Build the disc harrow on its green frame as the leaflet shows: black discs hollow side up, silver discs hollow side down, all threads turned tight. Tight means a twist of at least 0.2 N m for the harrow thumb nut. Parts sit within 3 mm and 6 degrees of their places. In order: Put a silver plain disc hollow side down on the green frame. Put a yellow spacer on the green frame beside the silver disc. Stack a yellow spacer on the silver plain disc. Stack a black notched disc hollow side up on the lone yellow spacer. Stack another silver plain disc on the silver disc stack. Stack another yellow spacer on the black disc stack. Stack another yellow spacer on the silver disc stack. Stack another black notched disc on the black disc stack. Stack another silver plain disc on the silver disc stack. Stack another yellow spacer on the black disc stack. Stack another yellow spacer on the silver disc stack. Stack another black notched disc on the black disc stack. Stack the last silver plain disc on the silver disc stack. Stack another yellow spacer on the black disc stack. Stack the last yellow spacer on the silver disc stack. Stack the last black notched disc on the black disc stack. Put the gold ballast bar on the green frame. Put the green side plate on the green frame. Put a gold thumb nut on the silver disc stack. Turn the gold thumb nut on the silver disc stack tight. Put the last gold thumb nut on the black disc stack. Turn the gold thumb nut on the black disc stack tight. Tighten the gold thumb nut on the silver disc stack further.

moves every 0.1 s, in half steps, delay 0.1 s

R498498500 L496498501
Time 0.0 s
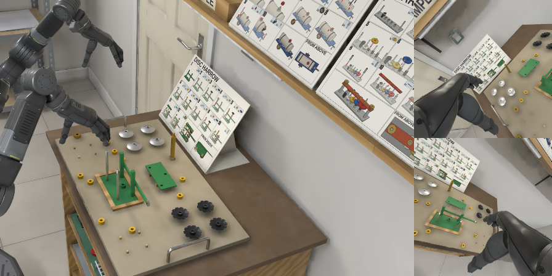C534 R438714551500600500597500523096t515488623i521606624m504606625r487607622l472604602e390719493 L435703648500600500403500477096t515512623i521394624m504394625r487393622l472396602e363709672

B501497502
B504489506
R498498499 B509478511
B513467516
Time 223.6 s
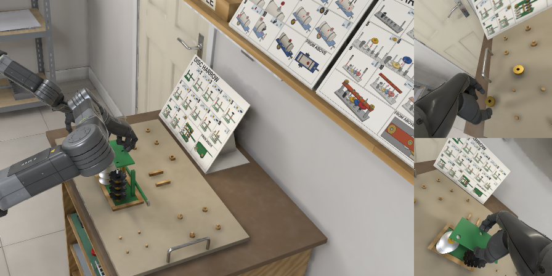C534 R457744583500600500588500547042t514519624i523575625m507577625r490543557l478541552e453681494 L408776654500600500447500415023t515480624i515427626m506457574r490460567l479461560e323709661

R499506496
R499502496
hold
hold
hold
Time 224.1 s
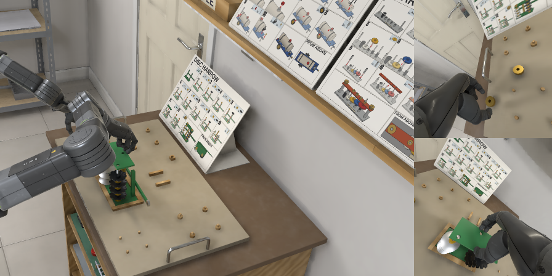C534 R457746583500600500588499547042t514519624i523575625m507577625r490543557l478541552e453682495 L408776654500600500447500415023t515480624i515427626m506457574r490460567l479461560e323709661

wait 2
R500500498
R498504500500502502500
R498506500
R500506498
R499506496
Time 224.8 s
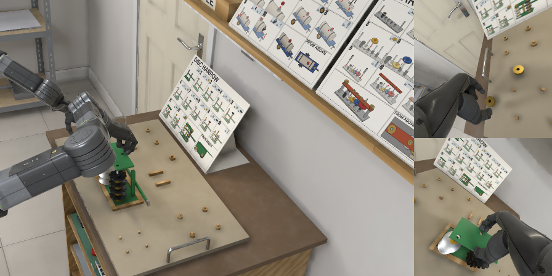C534 R457747584500600500589500546042t514519624i523575625m507577625r490543557l478541552e453683496 L408776654500600500447500415023t515480624i515427626m506457574r490460567l479461560e323709661

R499508496
R500508498
R498506499
R498506499
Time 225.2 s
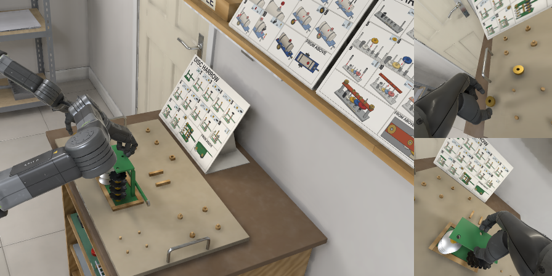C534 R457750584500600500589500546042t514519624i523575625m507577625r490543557l478541552e454684496 L408776654500600500447500415023t515480624i515427626m506457574r490460567l479461560e323709661

R500506498
R499506496
R499506496
R500508498
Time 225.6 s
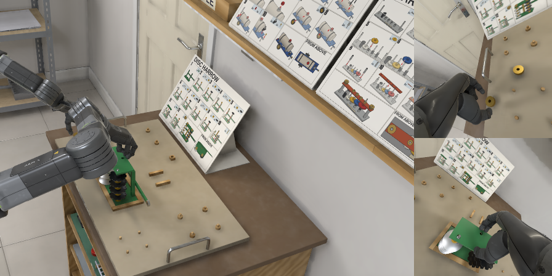C534 R457751584500600500589500546042t514519624i523575625m507577625r490543557l478541552e454685497 L408776654500600500447500415023t515480624i515427626m506457574r490460567l479461560e323709661

R500508498
R500506498
R500498498
hold
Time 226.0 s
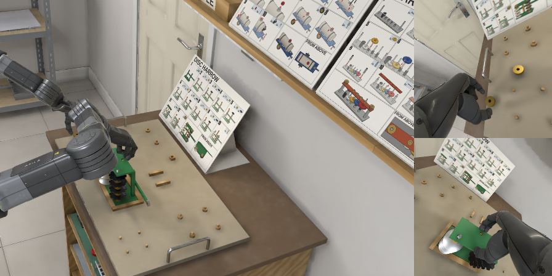C534 R457753584500600501589500546042t514519624i523575625m507577625r490543557l478541552e454686497 L408776654500600500447500415023t515480624i515427626m506457574r490460567l479461560e323709661

hold
R499498496
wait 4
R501500498
R500500498
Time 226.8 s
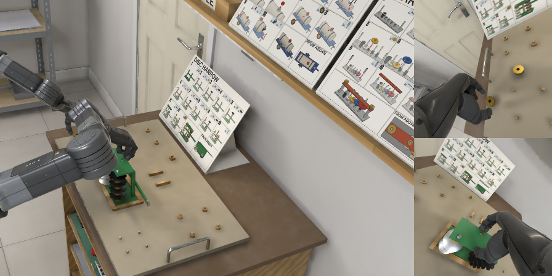C534 R457753584499600501589500546042t514519624i523575625m507577625r490543557l478541552e454686497 L408776654500600500447500415023t515480624i515427626m506457574r490460567l479461560e323709661

R498502499
hold
R497498497
R497498497
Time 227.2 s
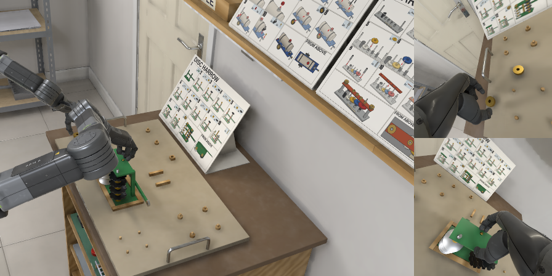C534 R457754584499600500589500546042t514519624i523575625m507577625r490543557l478541552e455686497 L408776654500600500447500415023t515480624i515427626m506457574r490460567l479461560e323709661

R497500497
R499502496
R499502496
R501500496
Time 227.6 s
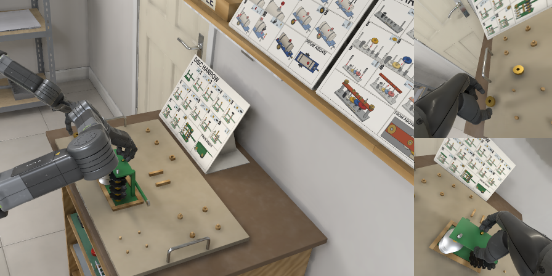C534 R457754584500600501589500546042t515519624i523575625m507577625r490543557l478541552e455686497 L408776654500600500447500415023t515480624i515427626m506457574r490460567l479461560e323709661

R501502498
hold
hold
hold
R500502498
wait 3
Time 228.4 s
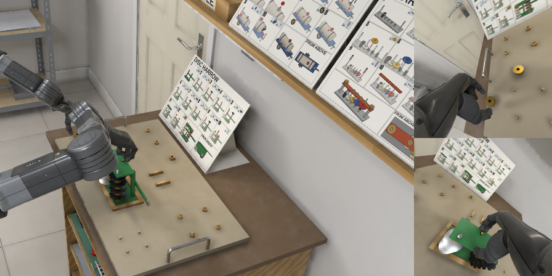C534 R457754584500600501589500546042t515519625i523574625m507577625r490543557l478541552e455686497 L408776654500600500447500415023t515480624i515427626m506457574r490460567l479461560e323709661

R498500499 L501504498
Ri500494499m499491498l500500499 L501512498
Rt501510498i500498500m499496499r500499501l501499501 L501520498
Rt501497500i500507501m500505500r500498504l501498503 L501524498
Rt501488500i501513500m500511500r500498508l501497506 L500520498
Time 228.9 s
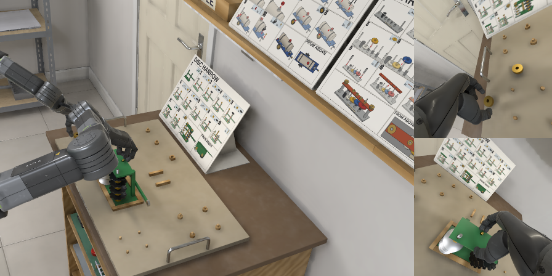C534 R457754584500600501589500546042t514519625i523574625m507577625r490543557l478541551e455686497 L408778654500600500447500415023t515480624i515427626m506457574r490460567l479461560e324709661

Rt501485500i501514500m500511500l500499506 L500512498
Rt500489500i501511500
Ri500503500r500500502l500500503
Lt500497500i500503500
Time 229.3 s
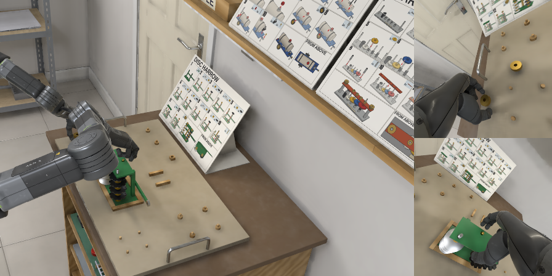C534 R457755584500600500589500546067t515506624i524589625m506588625r490541564l478539558e455687497 L408782654500600500447500415023t515480624i515427626m506457574r490460567l479461560e325711661

Rr500500501 Lt500494500i500505500
Li500505500
L500498498t500495500i500505500
Lt500496500i500505500
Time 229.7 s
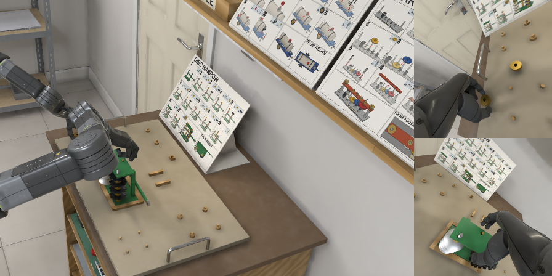C534 R457755584500600500589500546069t515505624i524589625m506589625r490541566l479539560e455686497 L408782654500600500447500415018t515476624i516430626m506457574r490460567l479461560e325710661

Lt500496500i500505500
Lt500499500i500502500
Lt500493498i500508498m500500499r500500498l500500499
Lt501486496i502515495m500500497r500500497l501500497
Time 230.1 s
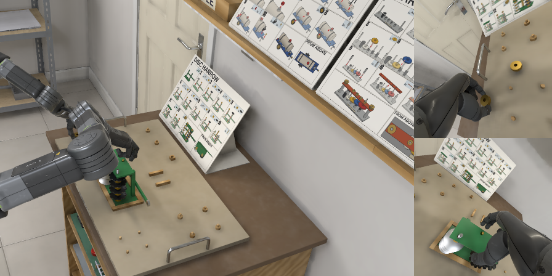C534 R457755584500600501589500546069t515505624i524589625m506589625r490541566l479539560e455686497 L408782654500600500447500415013t515473625i516434626m506457574r490460567l479461560e325711661

Lt502481494i503519493
Lm500500497r500500497l501499497
Lt501481494i502518494m500500497r500500497l501500497
Lt502481494m500500497r500500497l501500498
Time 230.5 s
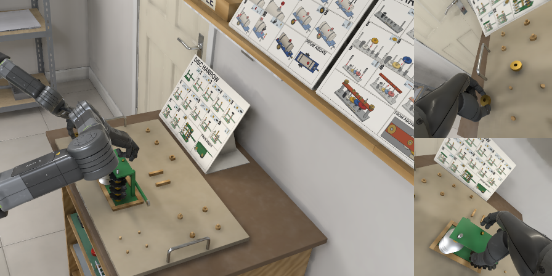C534 R457755584500600500589500546069t515505624i524589625m506589625r490541566l479539560e455686497 L408782654500600500447500415010t515472624i516436625m506457571r490460563l479461557e325711661

Lm500500497r500500497l500500498
hold
R499496496 L500496498m500500497r500499497l500500498
R499490496 L500488498
R500480498 L499478496m500500497r500499498l500499498
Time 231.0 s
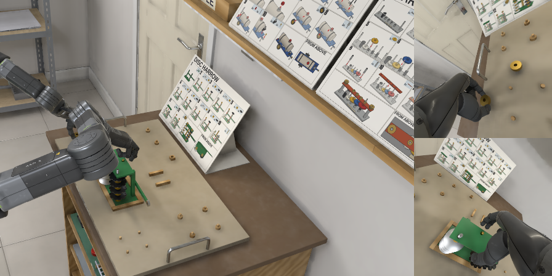C534 R457754584499600500589500546069t515505624i524589625m506589625r490541566l479539560e455686497 L408782654500600500447500415010t515471624i515436625m506457567r490460559l479460554e325711661

R501472498 L503468489
R504468493502504501500 L511460479500498500500
R520468472506510501500 L525450459500496500500m500499498r500499499l500499499e543470500
R539470451510518500500 L536444438500494500500e568460491
